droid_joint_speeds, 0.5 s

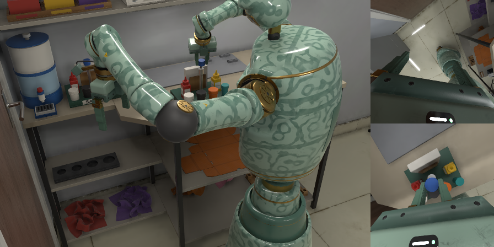R joints 112 51 -96 127 133 -131 1, 415 -260 192, 16 -31 -94, -87 -50 2, 30. L joints 145 70 -113 101 164 -140 85, 413 410 324, 0 0 -100, 0 -100 0, 110. Torso joints 320. Base. Camera -135 1150 889, 34 -76 -56, -92 -39 -3

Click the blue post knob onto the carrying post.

[-0.06, 0.04, 0.02, -0.03, -0.07, 0.01, -0.07, 1.00, 0.00, 0.00, 0.00, 0.00, 0.00, 0.00, 0.00, 0.00, 0.000, 0.000, 0.000, 0.000]
